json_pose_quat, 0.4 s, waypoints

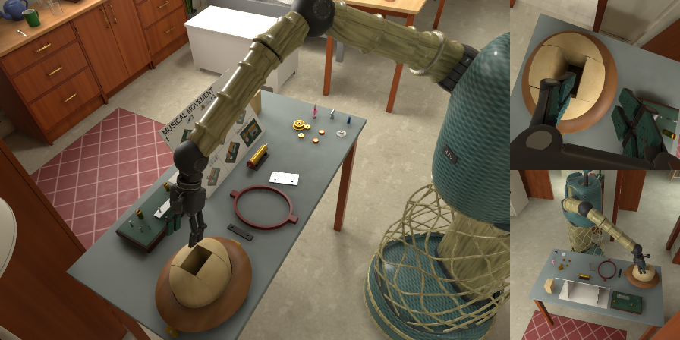R 976 24 994, 29 29 -91, 74 -67 2, 67. Camera 841 638 1838, -9 -68 -72, -98 20 -7
{"arm": {"position": [0.976, 0.024, 0.994], "rotation": [0.075, -0.894, -0.396, -0.194], "gripper": 0.067}}

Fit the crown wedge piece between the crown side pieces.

{"arm": {"position": [0.931, -0.062, 1.003], "rotation": [0.028, -0.895, -0.400, -0.196], "gripper": 0.069}}
